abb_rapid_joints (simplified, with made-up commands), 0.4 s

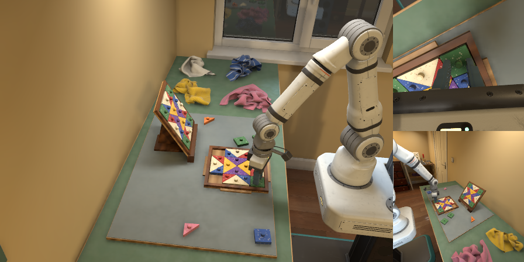R joints -19 13 131 0 36 40, 414 124 44, 0 0 -100, 35 94 0, 26. Torso joints 451. Base. Camera 522 1093 925, 10 -81 -58, -99 -13 2
MoveAbsJ [-19.4,12.9,130.9,-0.2,36.2,40.0], v10, fine, tool0;
g_MoveTo 26.2;
Set_torso [451.3];
Set_base [0.0,0.0,0.0];

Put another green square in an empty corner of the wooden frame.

MoveAbsJ [-19.4,11.8,130.5,-0.2,37.7,40.0], v20, fine, tool0;
g_MoveTo 26.4;
